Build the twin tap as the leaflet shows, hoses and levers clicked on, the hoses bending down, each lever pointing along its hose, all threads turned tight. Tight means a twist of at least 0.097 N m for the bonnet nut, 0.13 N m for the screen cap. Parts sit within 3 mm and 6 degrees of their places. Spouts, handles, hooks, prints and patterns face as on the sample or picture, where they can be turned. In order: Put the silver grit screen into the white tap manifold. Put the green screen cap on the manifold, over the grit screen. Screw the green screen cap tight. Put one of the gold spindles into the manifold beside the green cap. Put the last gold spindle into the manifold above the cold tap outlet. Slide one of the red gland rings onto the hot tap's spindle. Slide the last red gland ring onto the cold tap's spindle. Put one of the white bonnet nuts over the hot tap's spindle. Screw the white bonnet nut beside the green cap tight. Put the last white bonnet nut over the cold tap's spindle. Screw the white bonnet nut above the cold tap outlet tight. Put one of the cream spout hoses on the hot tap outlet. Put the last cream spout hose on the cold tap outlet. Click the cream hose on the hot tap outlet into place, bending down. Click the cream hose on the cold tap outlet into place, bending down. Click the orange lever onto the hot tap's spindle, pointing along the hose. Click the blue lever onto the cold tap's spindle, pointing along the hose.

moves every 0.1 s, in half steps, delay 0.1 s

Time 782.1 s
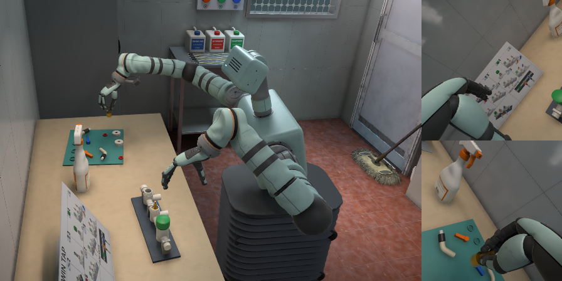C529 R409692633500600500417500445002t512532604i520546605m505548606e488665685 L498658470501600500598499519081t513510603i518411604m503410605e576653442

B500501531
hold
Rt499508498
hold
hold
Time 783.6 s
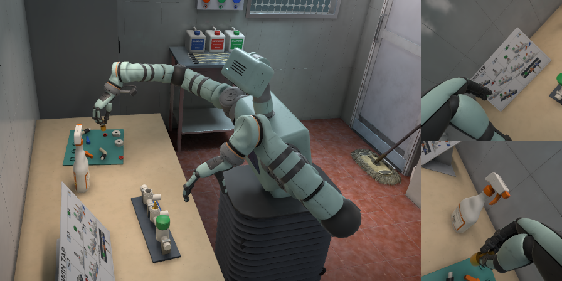C529 R412692606500600501430500429002t512532605i520545605m505548606e478665675 L509658462501600500596499529081t513510603i518411604m503410605e589653442

R565496418498476500500
R567496418500476500500
R567498418500474498500
R565500420500474498500
R565502420498476500500
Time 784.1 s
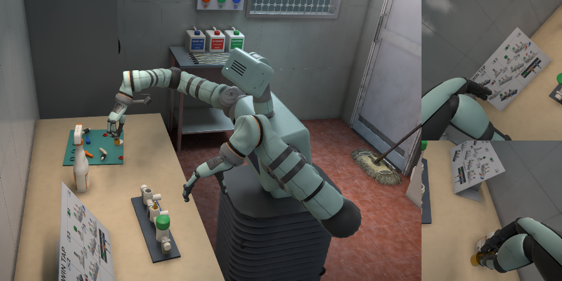C529 R430692583500600501448500414002t512532605i520545605m505548606e473667668 L509658462501600500596499529081t513510603i518411604m503410605e589653442

R565504418498476500500
R565504418500474498500
R565502420500474498500
R565502420498476500500
R565504420498476500500
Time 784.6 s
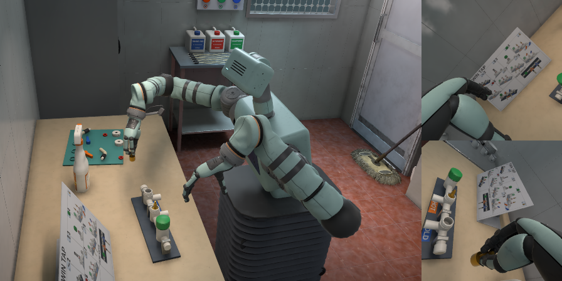C529 R448694560500600501470501405002t512532605i520545605m505548606e465669654 L509658462501600500596499529081t513510603i518411604m503410605e589653442

R562508426500476500500
R555512435498480500500
R540522452498486500500
R528532470498490500500
R515536487
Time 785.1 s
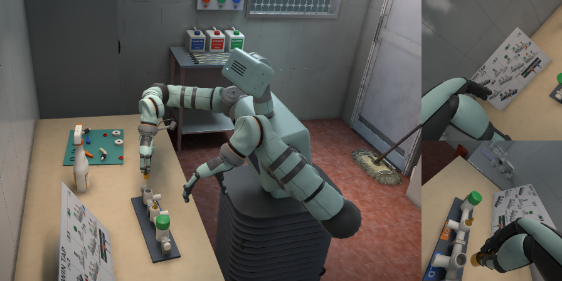C529 R462699542499600500488500401002t512532605i520545605m505548606e461672637 L509658462501600500596499529081t513510603i518411604m503410605e589653442

R506536497500498498500
R502526502t499508497i500499499
R500516504
R502506504
hold
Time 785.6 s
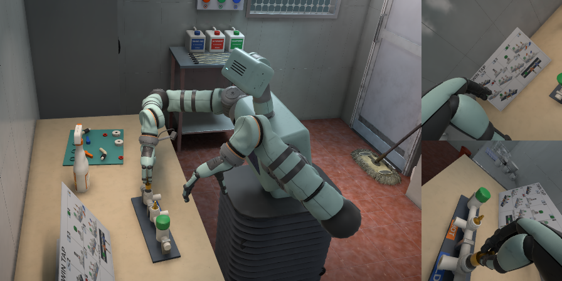C529 R463707541500600500489501401002t512532605i520546605m505548606e461678636 L509658462501600500596499529081t513510603i518411604m503410605e589653442

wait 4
R500496502
hold
hold
Rm500493496
R502500504498500502500
R503504506
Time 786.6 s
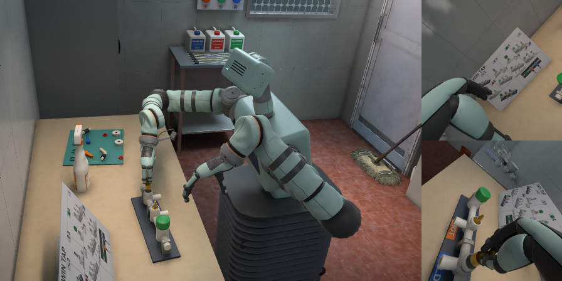C529 R463707541500600500489500401002t512532605i520546605m506548605e461678636 L509658462501600500596499529081t513510603i518411604m503410605e589653442

R502506504
R502508504
R500508502
R500506502
R502506502
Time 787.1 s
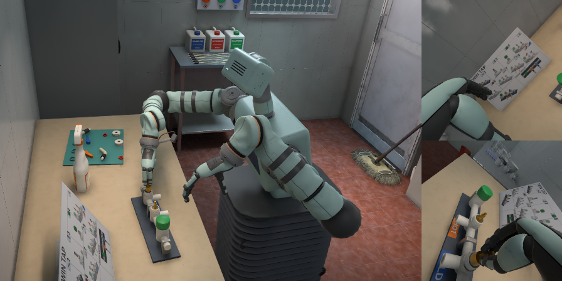C529 R463710542500600500489500401002t512532605i520546605m506548605e461680637 L509658462501600500596499529081t513510603i518411604m503410605e589653442

R502508502
R502508504
R502508504
R502508502
R502506502
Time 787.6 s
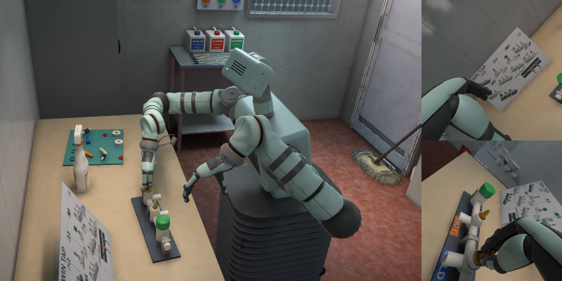C529 R463713542500600500489500401002t512532605i520546605m506548605e462682637 L509658462501600500596499529081t513510603i518411604m503410605e589653442

R502506504
R502504504
R500502502
hold
hold
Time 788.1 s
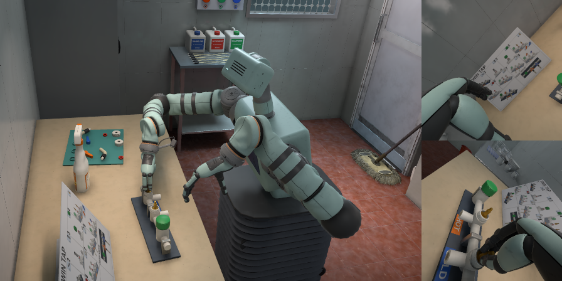C529 R463715542500600500489500401002t512532605i520546605m506548605e462684637 L509658462501600500596499529081t513510603i518411604m503410605e589653442

hold
Rt500504499i500499500m499496499
Rt500501500i500499500m500499500
Rt500499500i500501500m500501500
Rt500498500i500502500m500502500
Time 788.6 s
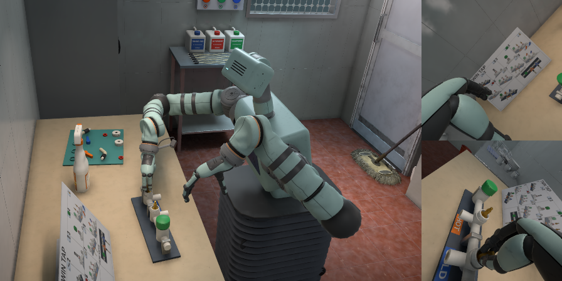C529 R463715542500600500489500401003t512531605i520546605m506549606e462684637 L509658462501600500596499529081t513510603i518411604m503410605e589653442

Rt500498500i500503500m500502500
Rt500497500i500504500m500503500
Rt500493500i500509500m500507500
Ri500507500m500505499
Rt501496499
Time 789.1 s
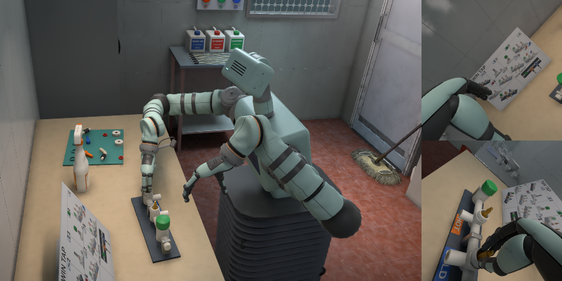C529 R463715542500600500489500401012t512527605i520551605m506553606e462684637 L509658462501600500596499529081t513510603i518411604m503410605e589653442

Rt501498500m499500500
Rt501499500
hold
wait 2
R502492502
R502488502
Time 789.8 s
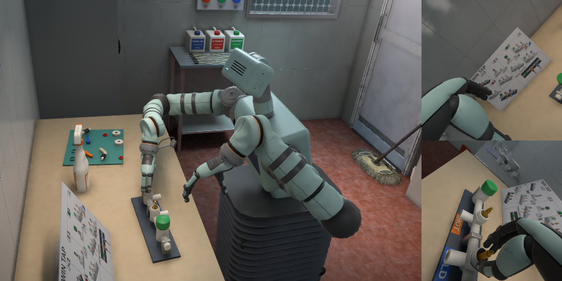C529 R463715542500600500489500401020t513523605i520556605m505556605e462684637 L509658462501600500596499529081t513510603i518411604m503410605e589653442

R502476504
R502462504
R502452502
R502450502
R500460502
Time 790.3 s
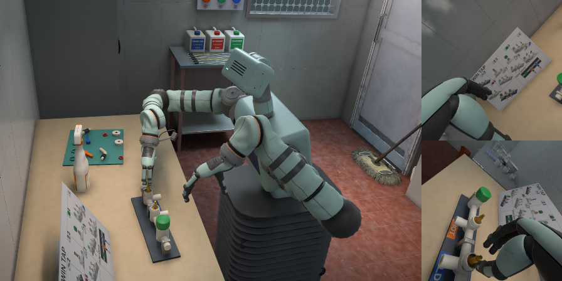C529 R463706542499600500489500401020t513523605i520556605m505556605e461679637 L509658462501600500596499529081t513510603i518411604m503410605e589653442

R500474502
R500486502
hold
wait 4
Rt500497501i500505502m500497498
Rt500487502i498516503m499487488
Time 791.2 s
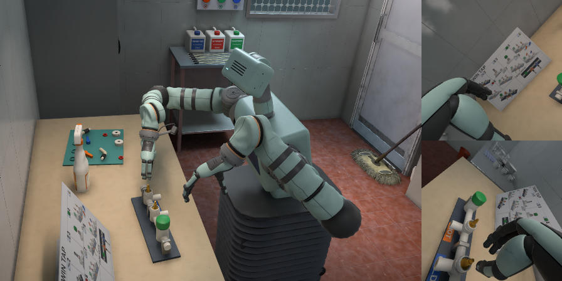C529 R463702542500600500489500401020t513523605i520556605m505556605e461675636 L509658462501600500596499529081t513510603i518411604m503410605e589653442

Rt500475500i496525500m499480472
Rt500472498i493526497m500486468
Rt500479497i495518496m501495472
Ri496509497
Rm501500493
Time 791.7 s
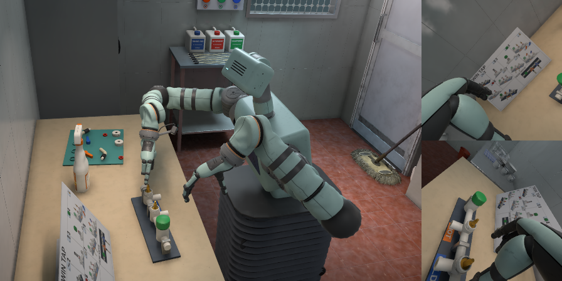C529 R463702542500600500489500401055t513494605i514586605m505536570e461675636 L509658462501600500596499529081t513510603i518411604m503410605e589653442

Rm500500497
hold
hold
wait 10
R497496512t500502501i500498501
R490496527i500493502
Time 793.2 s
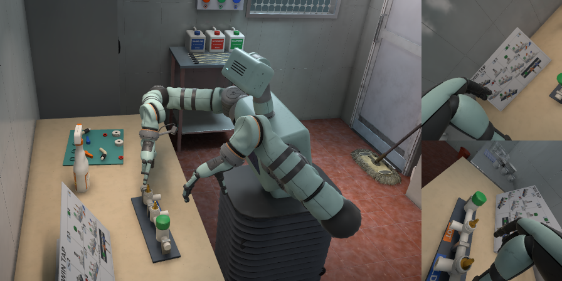C529 R463702542500600500489500401060t512490603i512589603m505537562e461675636 L509658462501600500596499529081t513510603i518411604m503410605e589653442

R480498546t500505501i500491500
R471496563t500507500i500491496e513510553
R464498577t500509497i500489489
R457498586t500511491i500489488
R455500590t500511487i501490491
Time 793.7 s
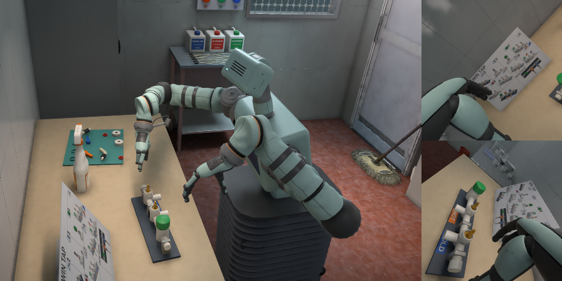C529 R455702557499600499489499401041t513500603i513573598m505537562e464676649 L509658462501600500596499529081t513510603i518411604m503410605e589653442

R458502592t500509489i501491496
R458506592t500510494i500498499
R455512590t500506498i500498500
R455516588t500502499i500496499m500500499
R457518588t500499500i500498500m501500500
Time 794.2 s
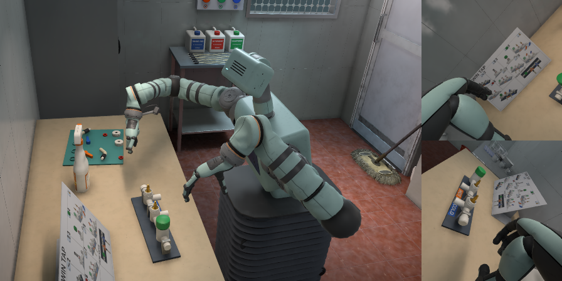C529 R442705582499600499489499401023t513515591i513564592m505537562e473676669 L509658462501600500596499529081t513510603i518411604m503410605e589653442

R457518588502500500500t501503500i500498500m500500501
R457518588t500501500i500499500m500499500
R459520586t501503499i501496499m500500498
R461522584t500501500i500499500m500500499
R466526571t500502500i500499500
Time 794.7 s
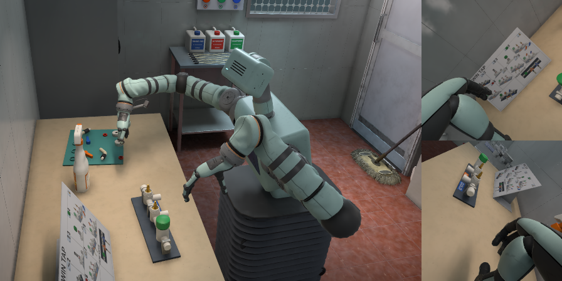C529 R430711606500600499490499401019t513516590i514559591m505536561e482676679 L509658462501600500596499529081t513510603i518411604m503410605e589653442

R475532554t500501500i499502501m500500501
R485536533m500500501
R493534515
R500524504i500501500
R502514502
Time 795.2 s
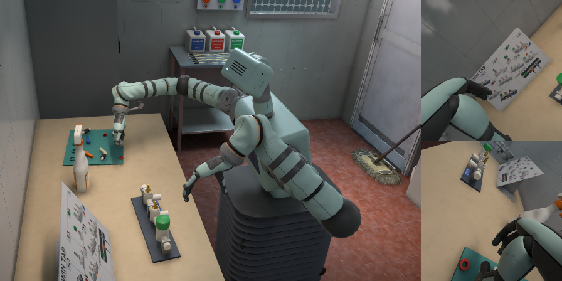C529 R424720617500600500490500401018t513518590i514561592m505536562e484679681 L509658462501600500596499529081t513510603i518411604m503410605e589653442

R502506502
hold
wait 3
R502496498
hold
hold
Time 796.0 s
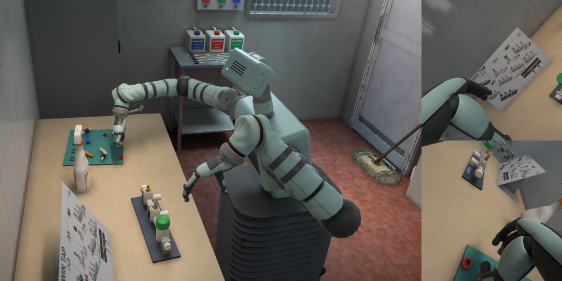C529 R424722617500600500490500401018t513518590i514562592m505536562e484680681 L509658462501600500596499529081t513510603i518411604m503410605e589653442

hold
R502506500
R502516500
R502528500
R502538500
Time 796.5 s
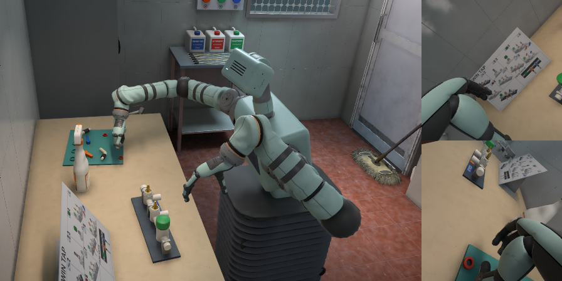C529 R424725616500600500490500401018t513518590i514562592m505536562e484682681 L509658462501600500596499529081t513510603i518411604m503410605e589653442

R502544502
R504546502
R504540500
R502532500
R502520500
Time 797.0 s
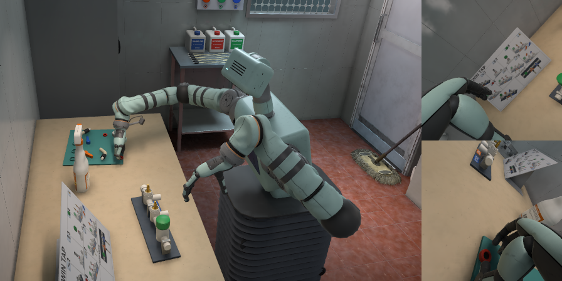C529 R425737616500600500490500401018t513518590i514562592m505536562e485688680 L509658462501600500596499529081t513510603i518411604m503410605e589653442

R502510502
hold
hold
hold
Rt501505500i501495500
hold
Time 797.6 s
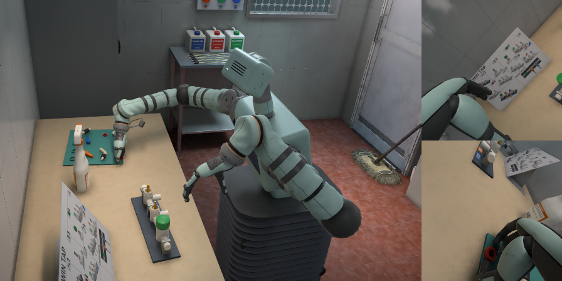C529 R425739616500600500489500401018t514518590i514562591m505536562e485690680 L509658462501600500596499529081t513510603i518411604m503410605e589653442

hold
R502500502i500496500
Ri500496501
Rt500501500i500496501
Rt500502500i500496500
Rt500503500i500495500
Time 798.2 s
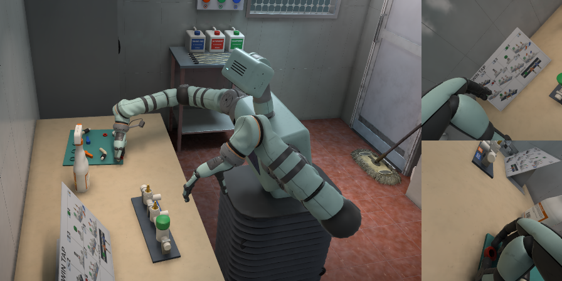C529 R425739616500600500489500401010t514523590i514556591m505536562e485690680 L509658462501600500596499529081t513510603i518411604m503410605e589653442

Rt500503500
Rt500499500i500499500
Rt500501499i500498499m500500499
Rt500502498i500497498m500500497
Rt501503499i501496499
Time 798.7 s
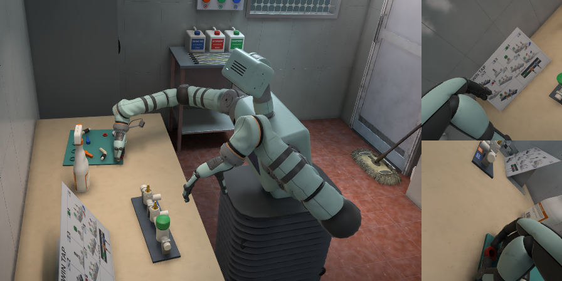C529 R425739616500600500489500401008t514524590i515554591m505536562e485690680 L509658462501600500596499529081t513510603i518411604m503410605e589653442

Rm500500497
Rm500500497
Rt500503499
Rm500500497
R502496502
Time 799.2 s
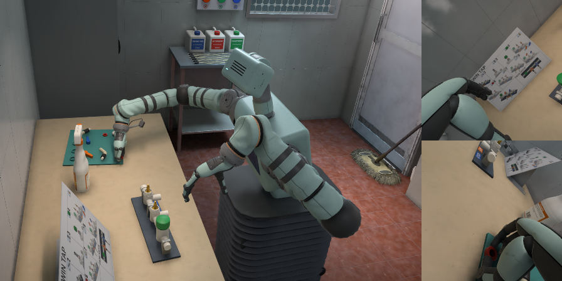C529 R425739616500600500489500401007t515525590i515553591m505537557e485690680 L509658462501600500596499529081t513510603i518411604m503410605e589653442

R502490502
R502474500m500501499
R502456500t500501500i500498500
R506442496m500500501
R509430485500504500500
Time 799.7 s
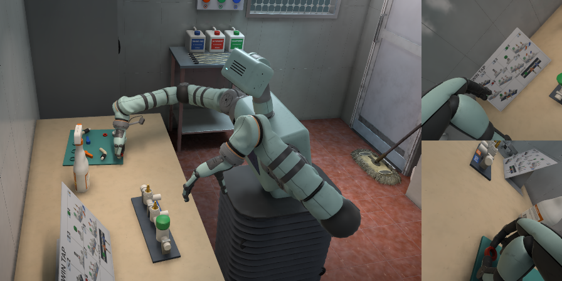C529 R425734616500600500489500401008t515525590i515553591m505537555e485687680 L509658462501600500596499529081t513510603i518411604m503410605e589653442

R517430468500510500500i500498499m500500502
R526438448500516500500
R534446429500522498500
R541454416500526498500t500503499i500497499
R545458410498528500500
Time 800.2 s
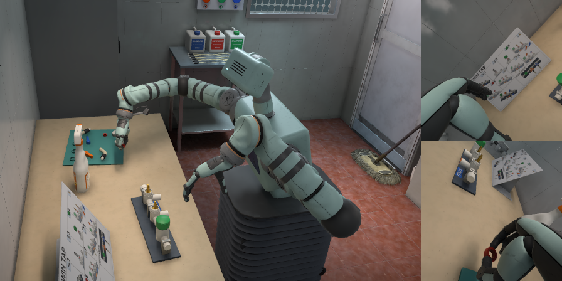C529 R430718605500600501478501403008t515524590i515553592m505537557e483679680 L509658462501600500596499529081t513510603i518411604m503410605e589653442

R546458408498528500500t501504499m500500499
R546462408498528500500i501496499
R546468408498530500500m500500498
R548474406498530500500i501496498
R548482404498530498500
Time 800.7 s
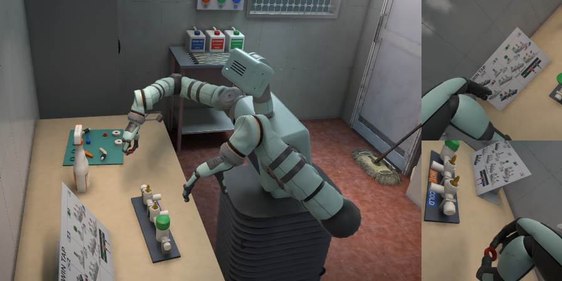C529 R442708580499600501452500412007t515525590i515553592m505537556e474675670 L509658462501600500596499529081t513510603i518411604m503410605e589653442

R548490404498532498500
R548496404500532500500
R550496403500530500500
R550496403498530500500
R548496404498532500500
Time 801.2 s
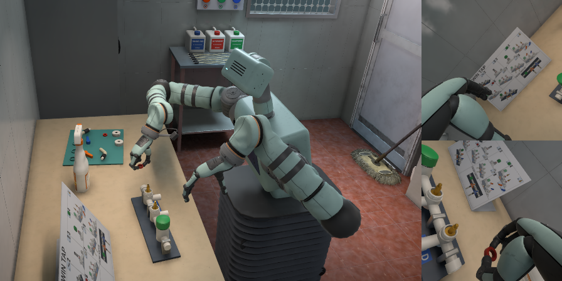C529 R455706553500600501429501429007t515525591i515553592m505537555e461671642 L509658462501600500596499529081t513510603i518411604m503410605e589653442

R548498404498532500500e497480368
R546500408498530500500e509482375
R543504418498526500500e519484388
R537510435498522500500
R525518458498516500500
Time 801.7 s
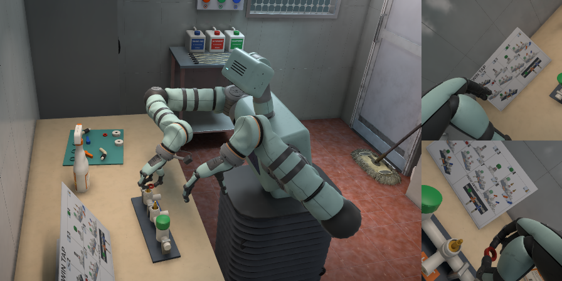C529 R468707526500600501412500452007t515525591i515553592m505537555e462665608 L509658462501600500596499529081t513510603i518411604m503410605e589652442

R514518477498508500500
R505514492
R502510502t500503499i500497499
Rt500502499i500498499m500500501
hold
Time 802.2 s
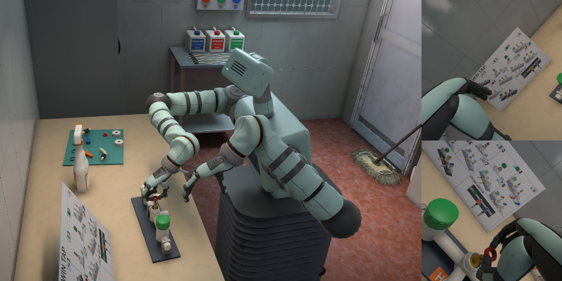C529 R471712519500600500409500459007t515525591i515553592m505537555e465666599 L509658462501600500596499529081t513510603i518411604m503410605e589652442

Rm500500502
hold
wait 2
R500496504
hold
hold
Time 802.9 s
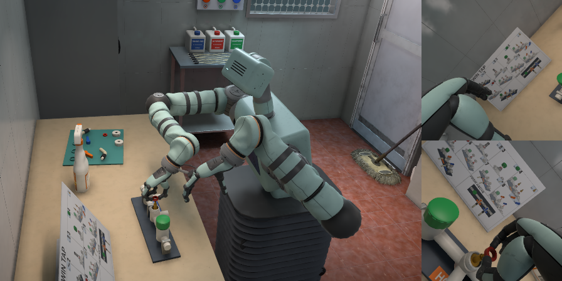C529 R471712520500600500409500459008t515525590i515553592m505537557e464666599 L509658462501600500596499529081t513510603i518411604m503410605e589653442

hold
R502500502500502500500
R502502502
R502504500
R502506500
R502508502
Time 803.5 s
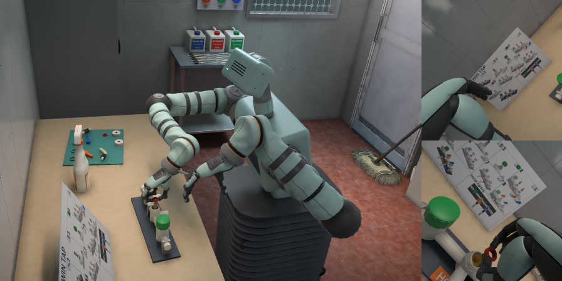C529 R471713519500600500409500459008t515525590i515553592m505537557e465666599 L509658462501600500596499529081t513510603i518411604m503410605e589653442

R502508504
R502508504
R500508502
R500508502
R502508502
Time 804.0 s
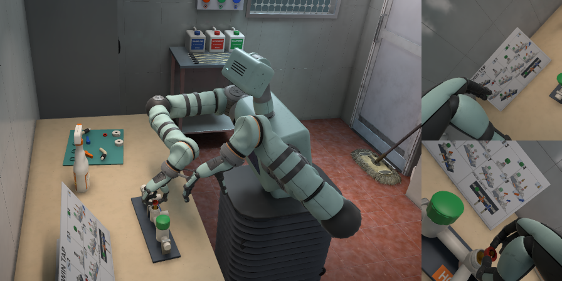C529 R471716519500600500409500459008t515525590i515553592m505537557e465668599 L509658462501600500596499529081t513510603i518411604m503410605e589653442

R502508502
R500508504
R500508504
R502506502
R502502502
